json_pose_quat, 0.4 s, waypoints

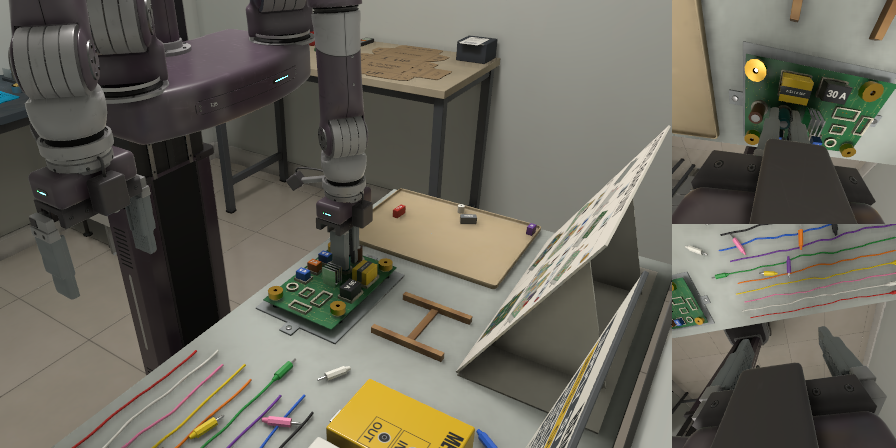R 299 -428 243, 0 1 -100, 0 -100 -1, 94. L 349 -28 47, 0 0 -100, -1 -100 0, 16. Base. Camera 833 -740 606, -50 71 -50, 82 57 -2
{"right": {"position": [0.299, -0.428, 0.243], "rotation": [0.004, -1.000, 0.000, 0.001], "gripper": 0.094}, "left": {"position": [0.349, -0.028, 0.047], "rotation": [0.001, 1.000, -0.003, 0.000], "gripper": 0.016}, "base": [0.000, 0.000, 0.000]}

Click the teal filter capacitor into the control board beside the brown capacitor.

{"right": {"position": [0.298, -0.428, 0.244]}, "left": {"position": [0.348, -0.027, 0.036], "rotation": [0.002, 1.000, -0.004, 0.001], "gripper": 0.000}}
